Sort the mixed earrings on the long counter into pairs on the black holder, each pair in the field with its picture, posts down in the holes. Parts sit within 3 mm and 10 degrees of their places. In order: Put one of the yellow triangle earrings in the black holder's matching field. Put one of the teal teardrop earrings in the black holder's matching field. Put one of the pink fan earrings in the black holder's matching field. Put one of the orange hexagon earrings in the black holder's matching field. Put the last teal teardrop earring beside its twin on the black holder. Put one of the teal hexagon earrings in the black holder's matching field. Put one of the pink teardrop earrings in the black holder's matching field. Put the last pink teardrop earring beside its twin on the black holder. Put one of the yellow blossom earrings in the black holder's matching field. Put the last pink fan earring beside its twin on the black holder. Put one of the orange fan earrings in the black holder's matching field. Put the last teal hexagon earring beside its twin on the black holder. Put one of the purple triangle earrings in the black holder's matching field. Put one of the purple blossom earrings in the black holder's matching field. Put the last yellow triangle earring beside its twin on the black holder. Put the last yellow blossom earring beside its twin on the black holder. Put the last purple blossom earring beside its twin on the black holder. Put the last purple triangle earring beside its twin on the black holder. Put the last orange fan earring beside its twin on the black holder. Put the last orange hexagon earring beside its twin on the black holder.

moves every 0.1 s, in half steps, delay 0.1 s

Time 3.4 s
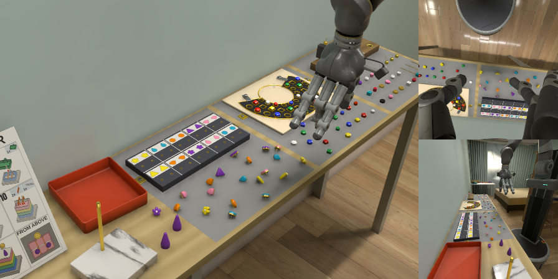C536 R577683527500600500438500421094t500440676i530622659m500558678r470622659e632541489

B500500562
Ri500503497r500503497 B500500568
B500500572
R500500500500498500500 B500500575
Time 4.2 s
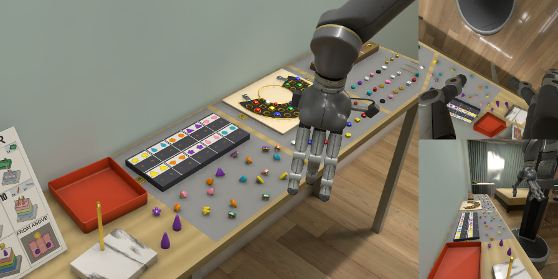C536 R560684479500600500479500402094t500440676i530620661m500558678r470620661e626541469

B500500570
Ri500503497r500503497 B500500566
Ri500503497r500503497 B500500560
Ri500503497r500503497 B500500553
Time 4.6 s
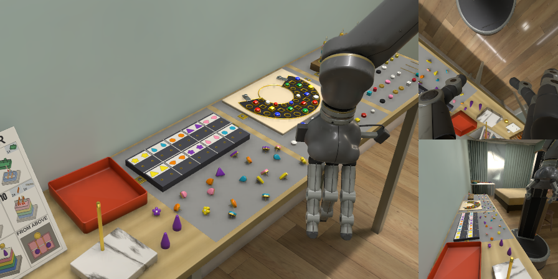C536 R560684455500600500500500400094t500440676i530618663m500558678r470618663e626541458

Ri500503497r500503497 B500500545
B500500536
Ri500505496r500505496 B500500526
B500500517
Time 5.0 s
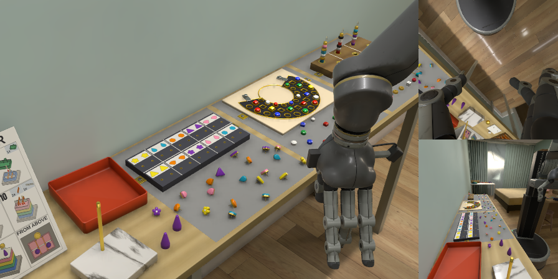C536 R562684440500600500513500401094t500440676i530616665m500558678r470616665e628541452

R498500504500502500500
Ri500505496r500505496 B507500501
Ri500505496r500504496 B519500499
B532500500
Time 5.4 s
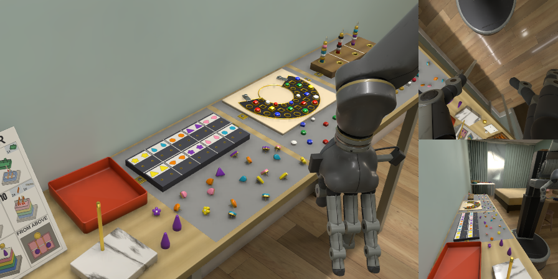C536 R561683437499600500514500401094t500440676i530621660m500558678r470621660e627541450

Rr500504496 B544500500
B553500500
R498500498 B557500500
B558500500
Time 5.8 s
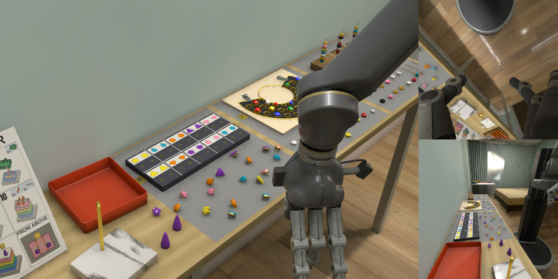C536 R543683426500600500514500401094t500440676i530625657m500558678r470621660e612541440

B556500500
B550500500
B540500500
B528500500
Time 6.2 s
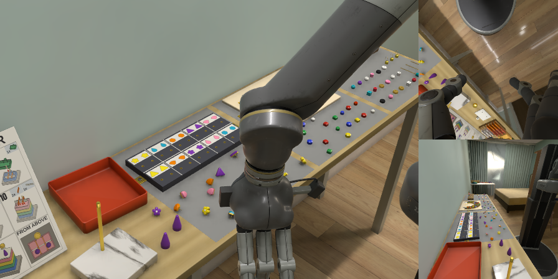C536 R522684414500600500514500401094t500440676i530625657m500558678r470621660e590541428

B514500500
B503500498
B499500490
B499500479
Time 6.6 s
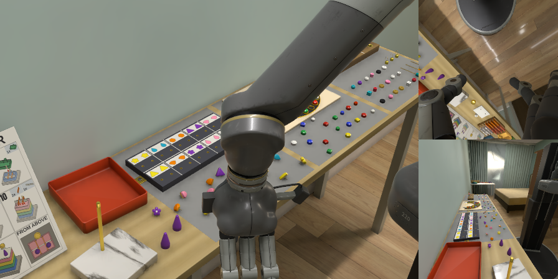C536 R518683412500600500514500401094t500440676i530625657m500558678r470621660e583541424

B500500468
B500500459
R500500502 B500500451
B500500443
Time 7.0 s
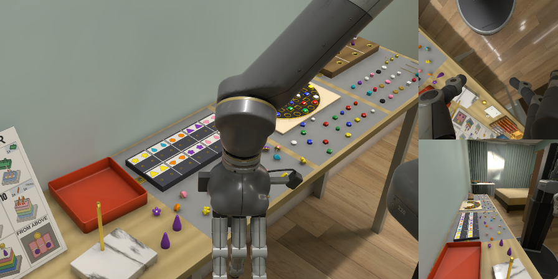C536 R516683424500600500503500400094t500440676i530625657m500558678r470621660e582541428

R500500502 B500500437
R500500502 B500500431
B500500427
B500500424
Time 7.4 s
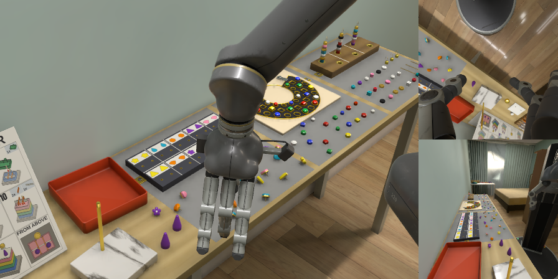C536 R515683448500600500483500402094t500440676i530625657m500558678r470621660e581541438

B500500423
B500500423
B500500424
B500500427
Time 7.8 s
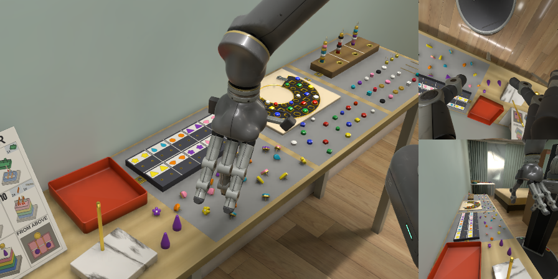C536 R520684475500600500460500408094t500440676i530625657m500558678r470621660e582541449

B500500431
B500500436
B500500442
B500500450
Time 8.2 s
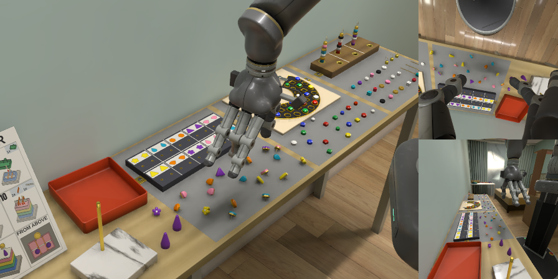C536 R530684497500600500441500419094t500440676i530625657m500558678r470621660e585541460

B500500459
B500500468
B500500478
R498500498 B500500488
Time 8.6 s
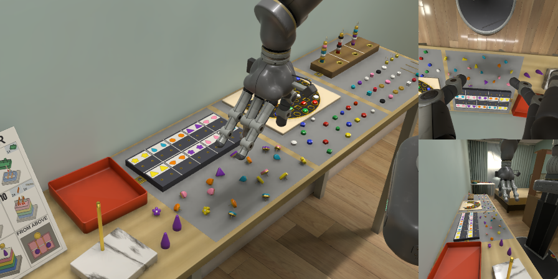C536 R538684509500600500432500426094t500440676i530625657m500558678r470621660e588541465

hold
hold
hold
hold
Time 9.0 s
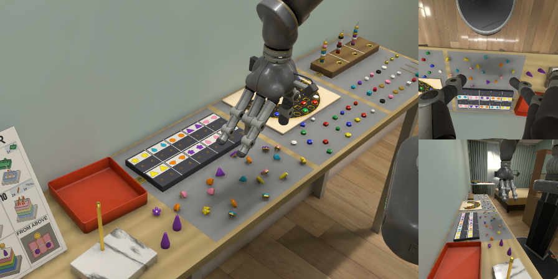C536 R538684510500600500431500427094t500440676i530625657m500558678r470621660e589541466

hold
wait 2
R500498500e508506495
Re509510493
Re511512491
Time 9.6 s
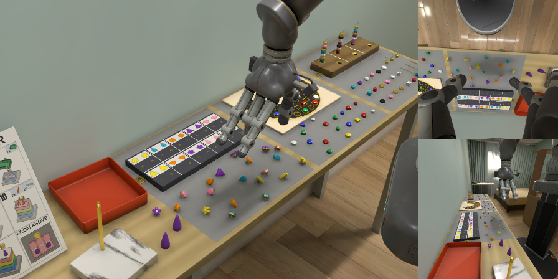C536 R538684510500600500431500427094t500440676i530625657m500558678r470621660e589542466

Re511512491
Re511514491
Re511516491
Re513518489
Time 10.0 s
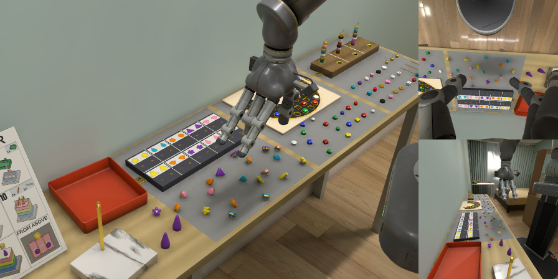C536 R538683510500600500431500427094t500440676i530625657m500558678r470621660e592545464

Re515522489
Re517524489
R500498502e517524487
Re517526487
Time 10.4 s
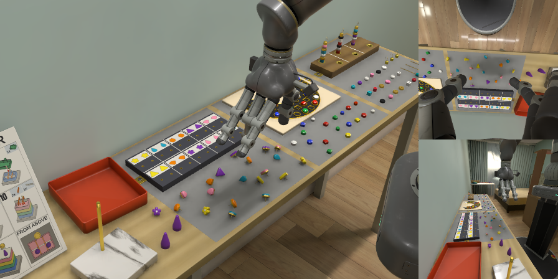C536 R538683510500600500431500427094t500440676i530625657m500558678r470621660e595549461

Re519530486
Re519532486
Re519534486
Re519534486
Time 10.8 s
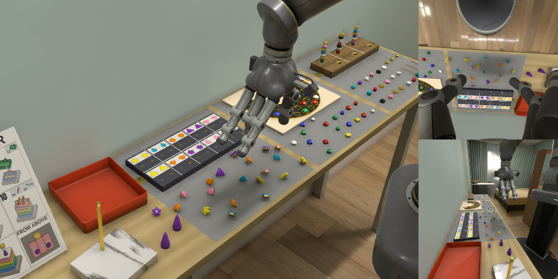C536 R538683510500600500431500427094t500440676i530625657m500558678r470621660e599556458

Re517536487
Re517536487
Re517536489
Re515536489
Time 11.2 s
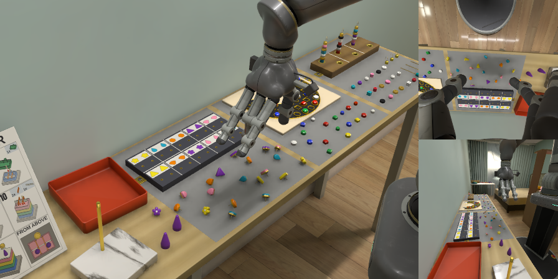C536 R538683510500600500431500427094t500440676i530625657m500558678r470621660e603564455

Re513538489
Re515538491
Re513538491
Rr500505496e511538491
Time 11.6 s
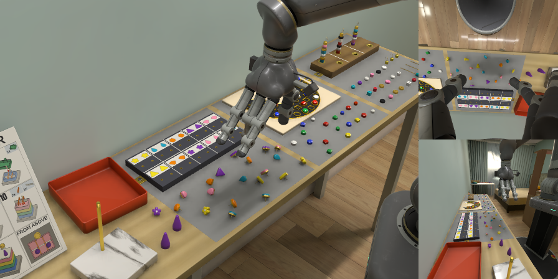C536 R538683510500600500431500427094t500440676i530625657m500558678r470621660e607572452

Re511538491
Rr500503497e511538493
Re509538493
Re509538493
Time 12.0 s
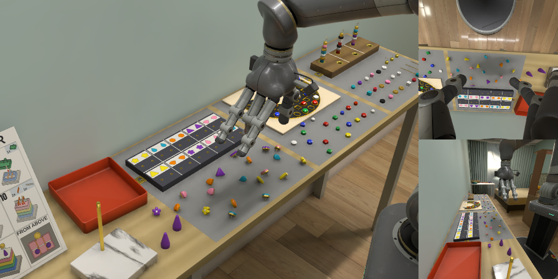C536 R538683510500600500431500427094t500440676i530625657m500558678r470625657e610581450

Re507540493
Re507540493
Re508540495
Re506540496
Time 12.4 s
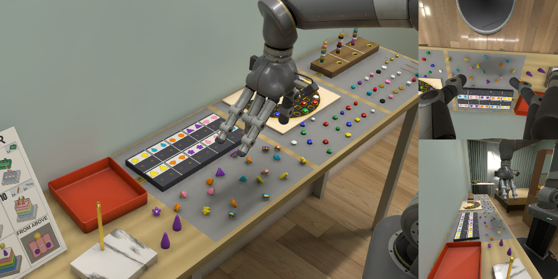C536 R538683510500600500431500427094t500440676i530625657m500558678r470625657e612590449

Re506540496
Re506540497
Re504540498
Re502540498
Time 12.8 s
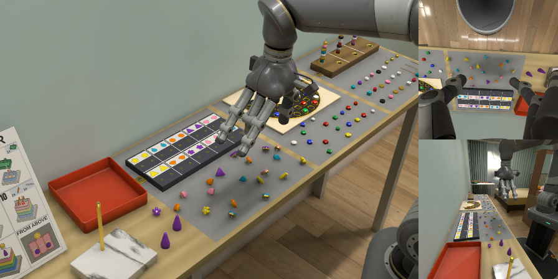C536 R538683510500600500431500427094t500440676i530625657m500558678r470625657e614599448

R500502500e502540498
Re502540498
Re500534500
Re500528500
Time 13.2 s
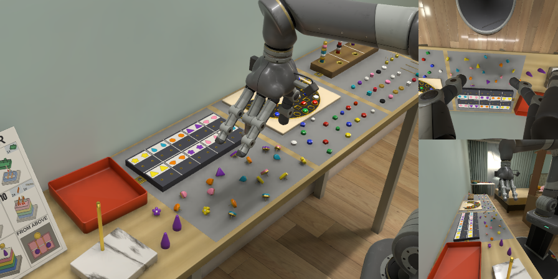C536 R538683510500600500431500427094t500440676i530625657m500558678r470625657e614608447

Re500524500
Re500522500
Re500520500
Re500516500
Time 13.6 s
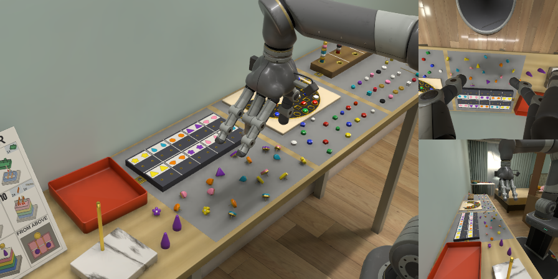C536 R538683510500600500431500427094t500440676i530625657m500558678r470625657e615613447

R500502500e500514500
Re498512500
hold
hold
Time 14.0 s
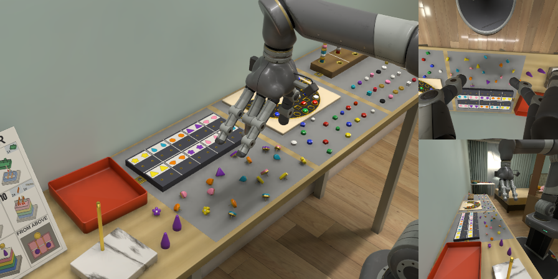C536 R538683510500600500431500427094t500440676i530625657m500558678r470625657e614617447

hold
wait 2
Rt500508500m500491500
Rt500512499m500488498
Rm500488497
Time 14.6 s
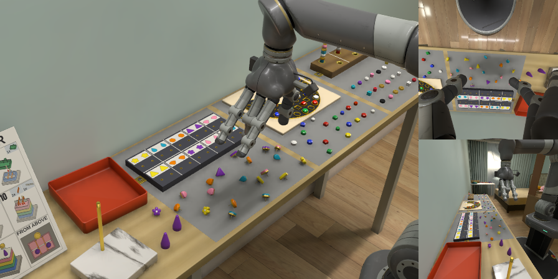C536 R538683510500600500431500427088t500443676i530625657m500554678r470625657e614617447

Rt500511493m500488489
Rt500511488m500486484
Rt500512484m500488486
Rt500511487m500489492
